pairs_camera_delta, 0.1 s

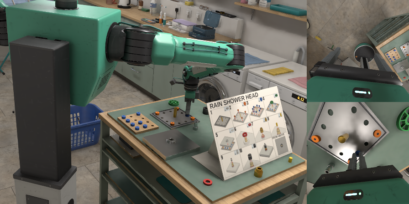R 173 46 1860, -7 91 41, 9 -40 91, 9. L -437 -393 1859, -7 91 41, 96 17 -22, 110. Base. Camera 837, 7 -91 -41

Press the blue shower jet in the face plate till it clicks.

R: position x=+0 y=+1 z=+1 rotation rx=+0.1 ry=+0.0 rz=+0.0 grip=+1 | L: position x=+0 y=+0 z=+0 | base forward=+0 left=+0 turn_left=+0.0
